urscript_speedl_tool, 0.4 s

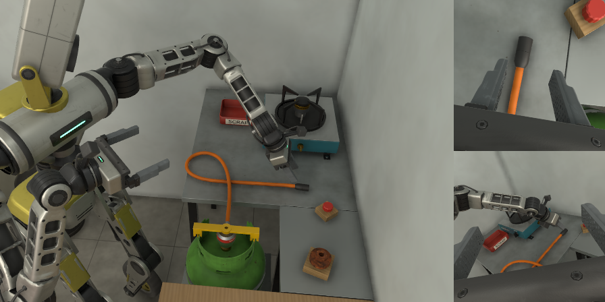R -162 587 637, 77 7 64, 63 10 -77, 110. L 223 932 900, 50 86 -8, -16 0 -99, 47. Base. Camera 1017, 1 68 73, 100 -1 0

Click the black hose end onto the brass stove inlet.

speedl(in_tool([0.000, 0.000, 0.000, 0.00, 0.00, 0.00]), a=5) # right
rq_move(0) # right
speedl(in_tool([0.011, -0.019, 0.009, -0.01, -0.02, 0.01]), a=5) # left
rq_move(145) # left
set_base([0.000, 0.000, 0.000])
